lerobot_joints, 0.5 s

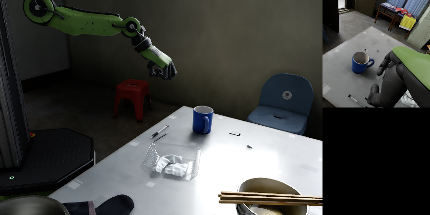R joints 6 11 79 -50 42, 529 -255 668, 11 22 -97, 82 -57 -4, 12, tips 17 28 106, 18 66 108, 6 43 74, -10 40 66. Torso joints 695. Camera 298 -1217 973, 22 90 -39, 97 -22 3
{"j1.pos": 5.9, "j2.pos": 11.1, "j3.pos": 79.2, "j4.pos": -49.6, "j5.pos": 42.1, "grip.pos": 13, "thumb_x.pos": 17.3, "thumb_y.pos": 27.7, "thumb_z.pos": 106.5, "index_x.pos": 17.7, "index_y.pos": 66.3, "index_z.pos": 107.5, "middle_x.pos": 6.2, "middle_y.pos": 43.3, "middle_z.pos": 74.2, "ring_x.pos": -10.0, "ring_y.pos": 40.3, "ring_z.pos": 66.2, "t1.pos": 694.7}

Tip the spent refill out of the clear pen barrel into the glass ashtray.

{"j1.pos": 5.7, "j2.pos": 11.1, "j3.pos": 80.7, "j4.pos": -50.8, "j5.pos": 42.2, "grip.pos": 12, "thumb_x.pos": 17.2, "thumb_y.pos": 27.9, "thumb_z.pos": 106.0, "index_x.pos": 17.6, "index_y.pos": 66.4, "index_z.pos": 107.6, "middle_x.pos": 6.1, "middle_y.pos": 43.3, "middle_z.pos": 74.6, "ring_x.pos": -10.0, "ring_y.pos": 40.4, "ring_z.pos": 66.3, "t1.pos": 640.5}
